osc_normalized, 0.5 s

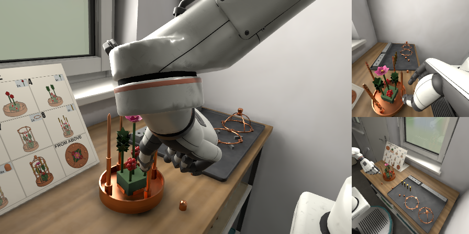R 458 106 143, 47 -16 -87, -33 -94 0, 21, tips 21 36 177, 22 95 179, 9 62 98, -14 58 87, -31 56 79. Base. Camera 228 486 412, 44 -82 -36, -86 -50 11

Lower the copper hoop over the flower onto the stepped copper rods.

[-0.026, 0.010, 0.006, 0.000, 0.000, 0.000, 0.61, 0.000, 0.000, 0.000, 0.001, 0.006, 0.000, 0.001, 0.002, 0.023, 0.001, -0.002, 0.023, 0.002, 0.000, 0.015, 0.000, 0.000, 0.000]
